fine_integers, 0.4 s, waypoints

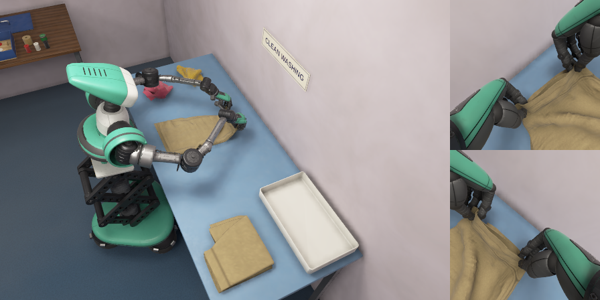R 689 -86 879, 0 13 -99, 98 21 3, 0, tips 14 41 124, 21 53 126, 3 53 125, -13 47 122, -27 49 110. L 686 56 876, -1 -12 -99, -98 20 -2, 0, tips 7 -48 120, 17 -56 126, 2 -59 127, -13 -49 122, -27 -51 109. Base. Camera 20 -1277 2320, 29 57 -77, 90 -43 2
68897,-8583,87863,-19217,-23742,-1551,0,1416,4099,12403,2146,5324,12617,300,5313,12522,-1295,4723,12199,-2721,4870,10953,68614,5595,87614,19282,-23690,1398,0,745,-4823,12014,1715,-5553,12561,227,-5898,12733,-1258,-4911,12167,-2746,-5123,10949,0,0,0

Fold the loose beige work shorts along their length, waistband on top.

68434,-8662,88420,-19207,-23730,-1513,0,1946,7510,10555,1909,3204,11614,483,4357,12001,-1293,4801,12194,-2756,4908,10953,68154,5625,88177,19272,-23677,1377,0,1914,-7140,10829,1992,-3568,11728,465,-4440,11987,-1258,-4811,12167,-2745,-5089,10946,9,11,2
